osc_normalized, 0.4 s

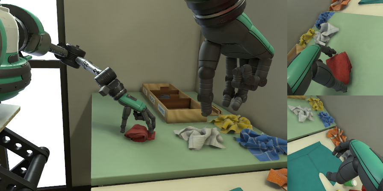R 503 -380 278, -1 1 -100, 89 45 0, 49, tips 15 15 125, 23 79 126, 6 79 126, -10 40 66, -22 39 59. L 470 86 33, 8 -4 -100, -95 30 -9, 92, tips 15 6 125, 24 -102 126, 6 -101 126, -10 -40 66, -22 -39 59. Base. Camera 312 -685 377, 22 94 -26, 98 -21 4

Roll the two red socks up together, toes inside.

[0.000, 0.000, 0.000, 0.000, 0.000, 0.000, -0.03, 0.000, 0.000, 0.000, 0.000, 0.000, 0.000, 0.000, 0.000, 0.000, 0.000, 0.000, 0.000, 0.000, 0.000, 0.000, 0.000, 0.001, -0.060, 0.000, 0.000, 0.000, -0.96, 0.000, -0.007, -0.002, 0.000, 0.000, 0.000, 0.000, 0.007, -0.003, 0.000, 0.000, 0.000, 0.000, 0.000, 0.000, 0.000, 0.000, 0.000]
